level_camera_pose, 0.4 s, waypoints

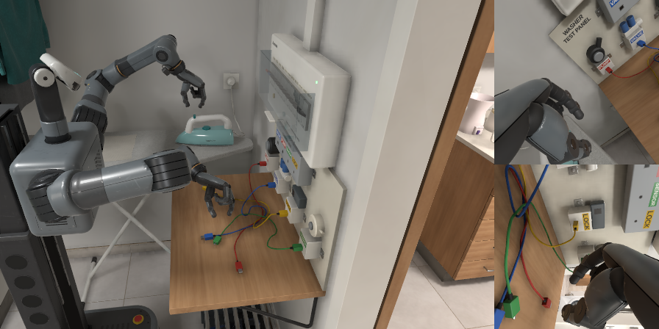R -58 701 907, 15 69 -71, 98 -20 1, 18, tips 17 22 123, 26 70 125, 6 44 75, -13 40 67. L -191 498 1327, -5 100 6, -98 -4 -18, 18, tips 16 -23 124, 26 -71 125, 6 -43 75, -13 -40 67. Base. Camera 815, 2 50 87, 100 -3 0
R485675477515569429598480501018t500500500i500500500m500500500r500500500 L452625582495600506402496482018t500500500i500500500m500500500r500500500 B500500500

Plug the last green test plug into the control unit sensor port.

R483680479492569428594481472018t499499500m500500499 Li500499500r500500499
